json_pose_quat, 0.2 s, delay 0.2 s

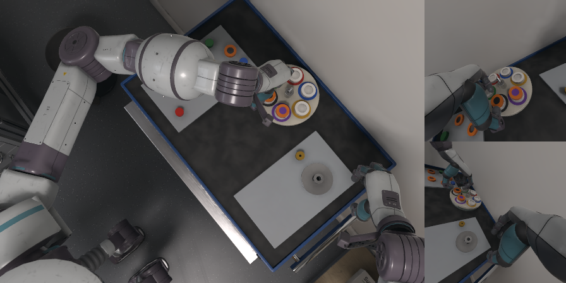R 770 -225 155, 1 0 -100, 82 57 1, 46, tips 21 25 153, 34 92 155, 9 91 155. L 793 110 68, -4 -7 -100, -100 -8 4, 27, tips 24 -25 133, 25 -90 135, 9 -54 87. Base. Camera 486 -25 1042, 10 13 -99, 77 -63 0
{"right": {"position": [0.770, -0.225, 0.155], "rotation": [0.002, 0.461, 0.887, 0.004], "gripper": 0.046, "thumb": [0.021, 0.025, 0.153], "index": [0.034, 0.092, 0.155], "middle": [0.009, 0.091, 0.155]}, "left": {"position": [0.793, 0.110, 0.068], "rotation": [0.037, 0.734, -0.678, 0.010], "gripper": 0.027, "thumb": [0.024, -0.025, 0.133], "index": [0.025, -0.090, 0.135], "middle": [0.009, -0.054, 0.087]}, "base": [0.000, 0.000, 0.000]}

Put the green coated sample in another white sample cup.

{"right": {"gripper": 0.047, "thumb": [0.021, 0.024, 0.153]}, "left": {"position": [0.787, 0.181, 0.070], "rotation": [0.027, 0.690, -0.724, 0.010], "gripper": 0.025, "thumb": [0.024, -0.026, 0.133], "index": [0.025, -0.089, 0.135], "middle": [0.009, -0.054, 0.092]}}
